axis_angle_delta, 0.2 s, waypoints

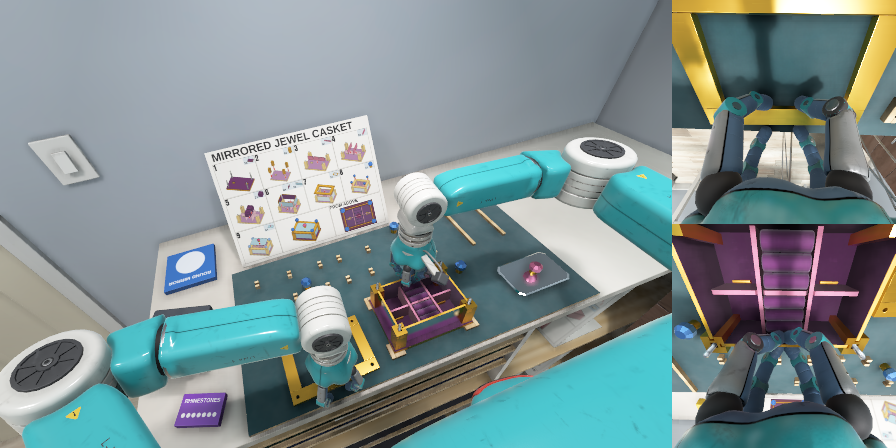R 425 -43 74, 1 -1 -100, 71 71 0, 2, tips 0 -7 123, 7 0 122, 0 9 123, -8 0 123. L 308 170 22, -1 0 -100, 73 -68 -1, 42, tips 0 25 123, 26 0 123, 0 -30 124, -25 0 123. Base. Camera 93 191 611, 71 -19 -68, -33 -94 -9

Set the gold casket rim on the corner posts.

right position: 0.0 -0.1 -0.1; rotation: -0.36 0.93 -0.03 0.1; gripper: 0.0; thumb: -0.1 2.5 -1.9; index: -3.3 -0.2 -3.1; middle: -0.2 -3.3 -3.0; ring: 3.4 -0.2 -2.9
left position: 0.1 0.0 0.0; rotation: -0.72 -0.70 -0.02 0.3; gripper: 3.3; thumb: 0.0 -0.3 0.0; index: -0.6 0.0 0.0; middle: 0.0 0.6 0.0; ring: 0.6 0.0 0.0
base: 0.0 0.0 0.0
